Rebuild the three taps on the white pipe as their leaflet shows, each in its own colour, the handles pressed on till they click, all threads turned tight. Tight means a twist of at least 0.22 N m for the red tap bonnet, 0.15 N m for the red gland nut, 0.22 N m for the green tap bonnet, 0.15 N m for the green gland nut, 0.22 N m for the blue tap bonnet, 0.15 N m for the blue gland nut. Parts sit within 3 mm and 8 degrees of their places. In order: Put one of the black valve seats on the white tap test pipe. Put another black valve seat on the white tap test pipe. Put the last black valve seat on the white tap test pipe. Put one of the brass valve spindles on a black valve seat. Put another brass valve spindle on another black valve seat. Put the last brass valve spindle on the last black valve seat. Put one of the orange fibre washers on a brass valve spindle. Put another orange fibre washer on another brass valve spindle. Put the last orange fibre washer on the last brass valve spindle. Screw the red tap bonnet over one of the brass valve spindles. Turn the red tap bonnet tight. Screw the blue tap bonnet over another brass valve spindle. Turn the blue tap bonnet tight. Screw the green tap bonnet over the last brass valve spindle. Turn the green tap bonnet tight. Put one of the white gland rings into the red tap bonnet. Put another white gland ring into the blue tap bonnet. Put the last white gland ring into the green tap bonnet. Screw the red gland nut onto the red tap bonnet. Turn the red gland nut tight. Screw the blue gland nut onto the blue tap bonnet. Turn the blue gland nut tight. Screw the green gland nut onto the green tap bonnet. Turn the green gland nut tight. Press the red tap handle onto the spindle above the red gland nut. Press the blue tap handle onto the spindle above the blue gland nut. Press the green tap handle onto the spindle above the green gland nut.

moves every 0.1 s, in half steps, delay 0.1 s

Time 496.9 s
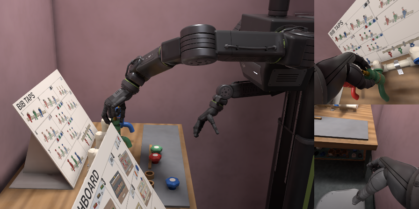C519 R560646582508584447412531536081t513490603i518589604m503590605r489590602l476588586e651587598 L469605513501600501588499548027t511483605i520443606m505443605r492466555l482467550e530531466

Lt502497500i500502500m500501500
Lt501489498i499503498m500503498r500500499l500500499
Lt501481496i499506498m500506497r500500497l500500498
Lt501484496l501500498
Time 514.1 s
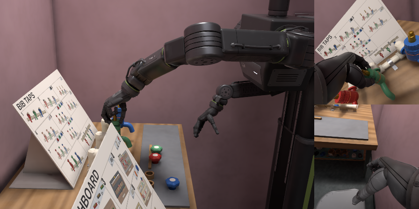C519 R560646582508584447412531536081t513490603i518589604m503590605r489590602l476588586e651587598 L469605513500600500600500502024t513480605i520443605m505445605r492466548l482466543e532530457

Lt499483495i499508498r500499499l500499500
Lt499481495i499509498
L502498500500526498500t499487497i499506499m501506498
L502498502500570498500t499485496i499507498m501507497r500499500
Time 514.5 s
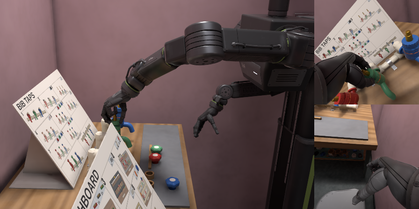C519 R560646582508584447412531536081t513490603i518589604m503590605r489590602l476588586e651587598 L469605513500600500600500500024t513480605i520443605m505445605r491464547l482465543e533529457

L502498502500588500500t499483496i499508498m500508497
L502496500502568502500t498487497i499507498m500506498e510492478
Lt498485496m500507497
Lt497486496
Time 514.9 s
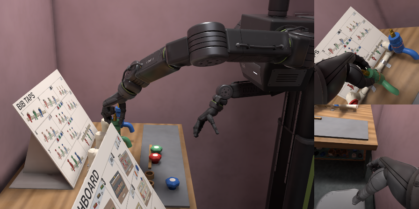C519 R560646582508584447412531536081t513490603i518589604m503590605r489590602l476588586e651587598 L469605513500600500593499463024t513480605i520443605m505444605r491464547l482465543e534529452

Lt496485496i499509498
Lt496483495i499509497m500508497
L502498502500504500500t496482494i499510497
L504498501500530500500
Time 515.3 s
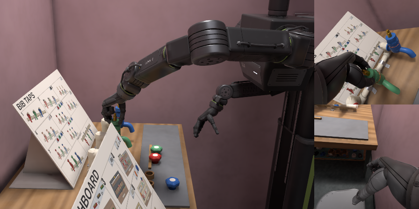C519 R560646582508584447412531536081t513490603i518589604m503590605r489590602l476588586e651587598 L469605513500600500591500459023t514480605i519443605m505445605r491464547l482465543e535528452

L504498501500552500500
L502496502500550500500
L502496502500532502500
hold
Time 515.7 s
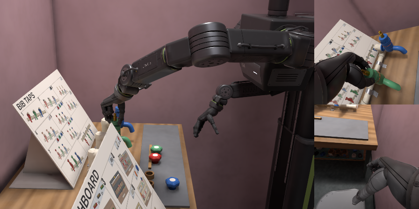C519 R560646582508584447412531536081t513490603i518589604m503590605r489590602l476588586e651587598 L469605513501600500580499440023t514480604i519443605m505445605r491464547l482465543e535529451

Lt494482495m501508497
hold
hold
L504496501500530500500
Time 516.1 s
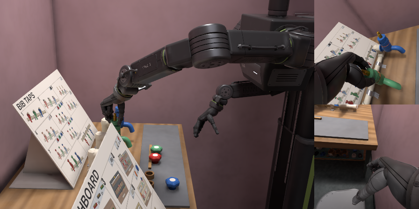C519 R560646582508584447412531536081t513490603i518589604m503590605r489590602l476588586e651587598 L469605513500600500578500437023t514480605i519443605m505445605r491464547l482465543e535530451

L504496501500554500500t493482495
L504496501500554500500
hold
Lt492482494
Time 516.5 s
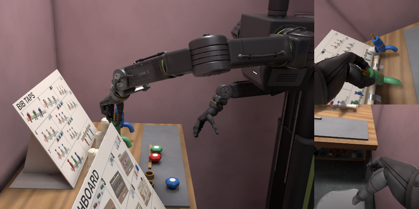C519 R560646582508584447412531536081t513490603i518589604m503590605r489590602l476588586e651587598 L469605513500600500562500422023t514480605i519443605m505445605r491464547l482465543e536536449

hold
L504496501500504500500
hold
hold
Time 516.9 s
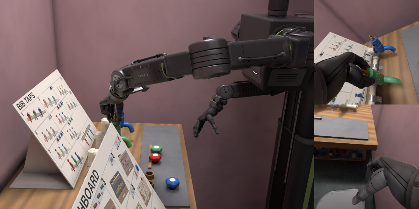C519 R560646582508584447412531536081t513490603i518589604m503590605r489590602l476588586e651586598 L469605513500600500559500419023t514480605i519443605m505445605r491464547l482465543e536537449

hold
hold
L504498501500530500500
L507496503500556502500
L507496503502556502500
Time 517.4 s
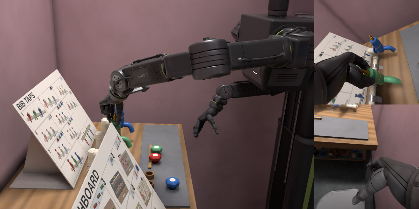C519 R560646582508584447412531536081t513490603i518589604m503590605r489590602l476588586e651586598 L469605513500600500557500418024t514480605i519442605m505445605r491464547l482465543e536538449

hold
Lt502487497i500511497
hold
Lt505489497i500512497
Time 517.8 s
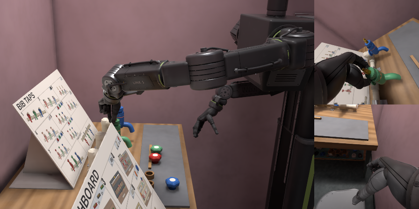C519 R560647582508584447412531536081t513490603i518589604m503590605r489590602l476588586e651586598 L468605513500600501537501407018t505475603i519442605m505447605r491464547l482465543e535544451

hold
Lt502494499i499506499m500503499
Lt499500500i499500500m500499500
L513496504498502498500t499501500i500499500
Lt500501500i500498500m500498500
Lt502501500i500498500m500499500
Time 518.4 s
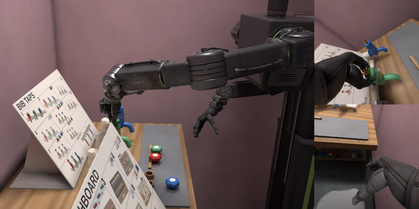C519 R560646582508584447412531536081t513490603i518589604m503590605r489590602l476588586e652586598 L469605513500600501535501407022t504478603i519441606m505444606r491464547l482465543e535544451

Lt502501500i500497500m500499499
L502492500t505508501i500492500m501491499r500501503l500502502
L502480500t508510501i501494500m501490499l500501502
L502462500t509509501i501497500r500502506l501502505
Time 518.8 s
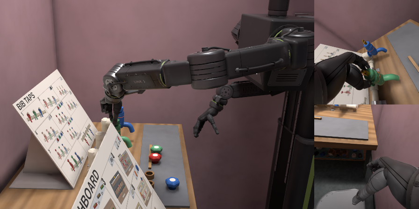C519 R560646582508584447412531536081t513490603i518589604m503590605r489590602l476588586e651587598 L469605513500600500535500406027t504480603i519438606m505442606r491464547l482465543e535544451

L502446500t505503500m500498500r500500503l501501503e501466494
L502442500i500501500r500500503l500500502
L502450502r500500502l500500501
L502466502t500499500l500500501
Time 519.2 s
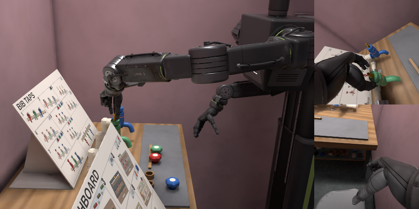C519 R560646582508584447412531536081t513490603i518589604m503590605r489590602l476588586e651587598 L469598513500600500535500406042t513488604i520434606m505433605r492465552l482467547e535540450

L502480502l500500501
L502490500r500500501l500500501
Ll500500501
hold
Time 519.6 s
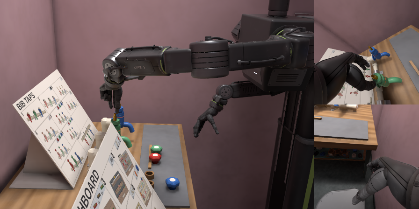C519 R560646582508584447412531536081t513490603i518589604m503590605r489590602l476588586e651587598 L469594513500600500535500406040t513487604i520434606m505434605r492465554l482467548e535537450

Lr500501501l501500501
L504498499500498500500t500503500i500497500m500497500
L512490498500494500500t500506500i500494500m500494500
L521482494500488500500m500495500
L540484486500478500500
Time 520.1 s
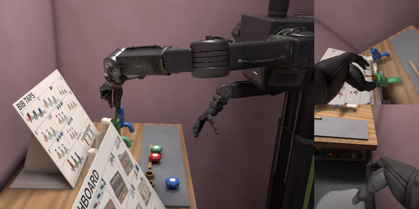C519 R560646582508584447412531536081t513490603i518589604m503590605r489590602l476588586e651587598 L470593513500600500537500407048t513490604i520430606m505430605r492466555l482467550e536537449

L559492478500468502500
L574514473500460500500e544452436
L582534471500454500500
L584556473500452500500
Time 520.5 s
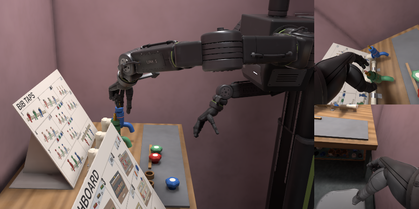C519 R560646582508584447412531536081t513490603i518589604m503590605r489590602l476588586e651587598 L479593509499600499553500415052t513493604i520428606m505429605r492466555l482467550e541531441

L581568476502452498500
L577576478502452498500
L571580480502452498500
L566582481502450500500
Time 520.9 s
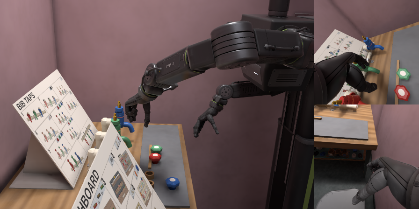C519 R560646582508584447412531536081t513490603i518589604m503590605r489590602l476588586e651587598 L491604505500600499574499433052t513493604i520428606m505429605r492466555l482467550e546527435

L560580482502452502500
L550574484500456502500
L542564486500462502500
L531550490500470502500
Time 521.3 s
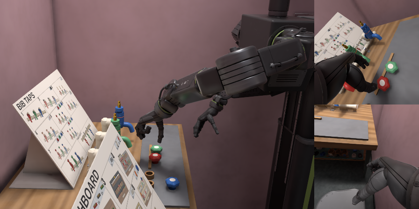C519 R560646582508584447412531536081t513490603i518589604m503590605r489590602l476588586e651587598 L501617502500600500589500454052t513493604i520428606m505429605r492466555l482467550e550539430

L521536494500478500500
L514520497
hold
hold
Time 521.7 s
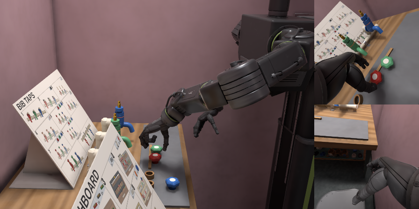C519 R560646582508584447412531536081t513490603i518589604m503590605r489590602l476588586e651587598 L504623501500600500594500465052t513493604i520428606m505429605r492466555l482467550e552547429

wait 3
L500500502
hold
L500500502
hold
hold
L502512500
L500524500
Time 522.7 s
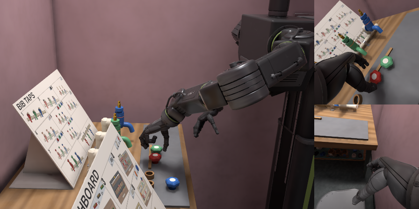C519 R560646582508584447412531536081t513490603i518589604m503590605r489590602l476588586e651587598 L504624501500600500594500465052t513493604i520428606m505429605r492466555l482467550e551547429

L500536500
L500542500e496524511
L502538500e498520509
L502530500e497514507
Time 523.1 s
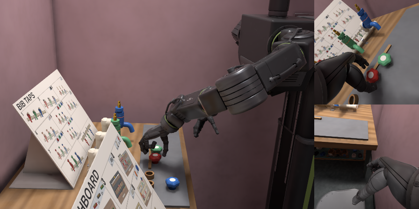C519 R560646582508584447412531536081t513490603i518589604m503590605r489590602l476588586e651587598 L504629501501600500594499465052t513493604i520428606m505429605r492466555l482467550e551550430

hold
L502508500
hold
Lt500496500i500502500m500503500
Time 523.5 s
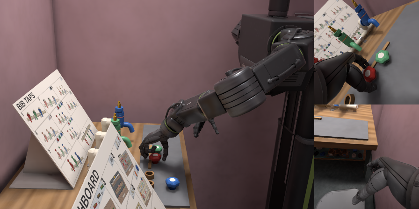C519 R560646582508584447412531536081t513490603i518589604m503590605r489590602l476588586e651587598 L504632501501600500594500465052t513493604i520428606m505429605r492466555l482467550e551552431

Lt500494500i500504500m500505500
Lt500494500i500504500
Lt500495500i500505500m500505500
Lt500496500i500505500m500505500
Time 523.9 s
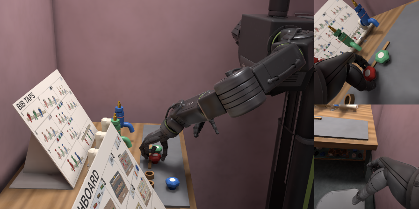C519 R560646582508584447412531536081t513490603i518589604m503590605r489590602l476588586e651587598 L504633501500600500594500465042t513488604i520432606m505433605r492466555l482467550e551552431

Lt499500500i500505500m500505500
Lt500502500i500506500m500502500
Lt500492499i500503499m500503499
Lt502476495i499508498m500508497r500500498l500500498
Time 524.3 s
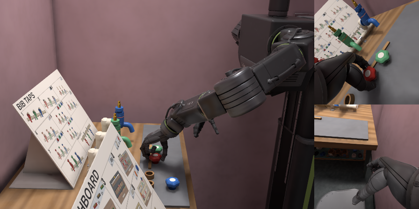C519 R560646582508584447412531536081t513490603i518589604m503590605r489590602l476588586e651587598 L504633501500600500594500465039t512489604i520437606m505437605r492466555l482467550e551552431

L502498502t504463488i498514496m500514495
L502496502t504464487i498517496m499516494r500500497
L502484502t503464487i498520495m499518494l500500498
L500470502t503465487r500500498
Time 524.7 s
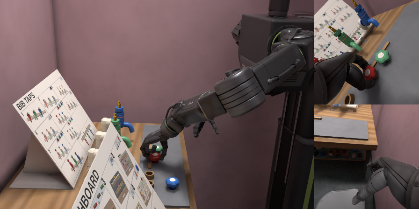C519 R560646582508584447412531536081t513490603i518589604m503590605r489590602l476588586e651587598 L504632501500600500594500465034t513484604i520436605m505437605r492466553l482467548e551552431

L500462500r500500498l501500498
L502464502r500500498l501499498
L502474502
Lr500500498l500500498
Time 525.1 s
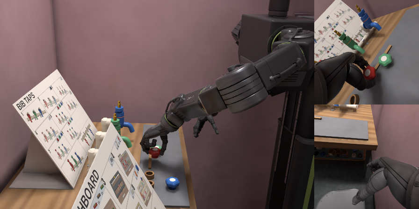C519 R560646582508584447412531536081t513490603i518589604m503590605r489590602l476588586e651587598 L504627501500600500594500465034t513484604i520437605m504438605r492467551l483466545e551550430

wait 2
Lr500499498l500499499
hold
L495492497500498500500
L484482493500496500500
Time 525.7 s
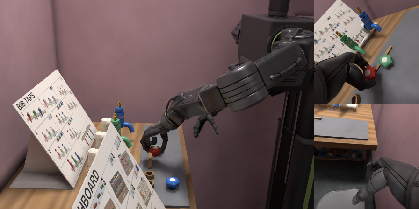C519 R560646582508584447412531536081t513490603i518589604m503590605r489590602l476588586e651587598 L504626501500600500594500465034t513484604i520437605m504438605r492466548l482466543e551549429

L468460484500490500500
L451434477500486502500t503464486r499499500e495452497
L437410470500480502500
L430394465498478500500
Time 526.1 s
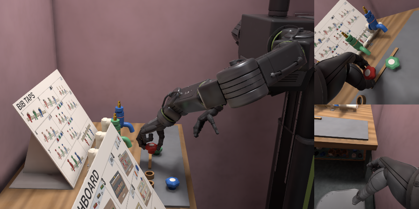C519 R560646582508584447412531536081t513490603i518589604m503590605r489590602l476588586e651587598 L499621499500600500595500469034t513484604i520437605m504438605r492466548l482465543e551545429

L427388462498476500500
L427384460500476500500r500499499
L426388456500476500500
L423394452500476500500e497446507
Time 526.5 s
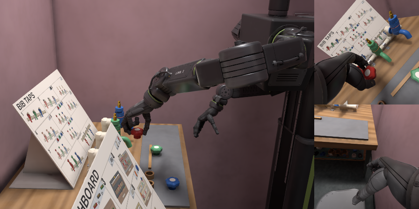C519 R560647582508584447412531536081t513490603i518589604m503590605r489590602l476588586e651587598 L487604493500600500598500482034t513484604i520437605m504438605r491465548l482465543e551535429

L425412452500478500500e494452511
L427436451498482500500e491468514
L441466459498486500500
L457494470498488502500
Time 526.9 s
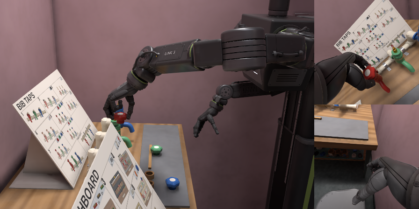C519 R560646582508584447412531536081t513490603i518589604m503590605r489590602l476588586e651587598 L475589485501600500600499494034t513484604i520437605m504438605r491464547l482465543e550527430

L476510480
hold
hold
hold
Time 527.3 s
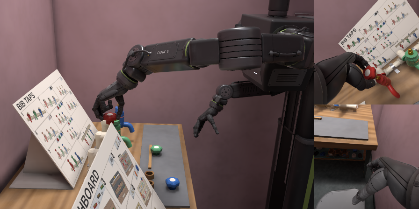C519 R560646582508584447412531536081t513490603i518589604m503590605r489590602l476588586e651587598 L469589480500600500600500499034t513484604i520437605m504438605r491464547l482465543e548528431

hold
L502510502
L502520502
L502528502
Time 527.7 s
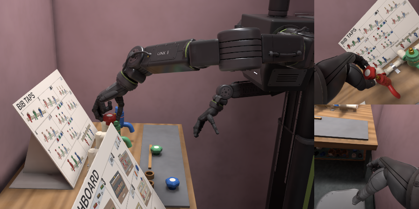C519 R560646582508584447412531536081t513490603i518589604m503590605r489590602l476588586e651587598 L469590480500600500600500499034t513484604i520437605m504438605r491464547l482465543e548528431

L502530502
L502526502
L502520502
L502516502
